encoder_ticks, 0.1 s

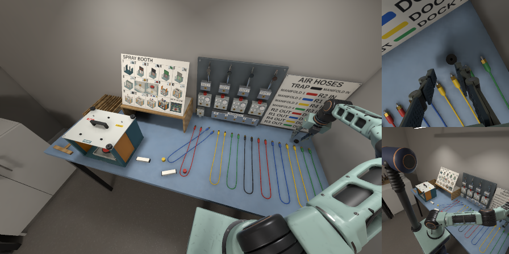R joints 54 74 54 62 -59 57 12, 650 -332 73, 21 -5 -98, -26 -96 -1, 41. Torso joints 435. Base. Head 15 49. Camera -4 155 729, 64 18 -75, 27 -96 0
2661,2884,2667,2748,1380,2695,2188,41,435,0,0,2048,2223,2601

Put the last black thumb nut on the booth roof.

2649,2906,2663,2692,1381,2693,2154,41,435,0,0,2048,2223,2601
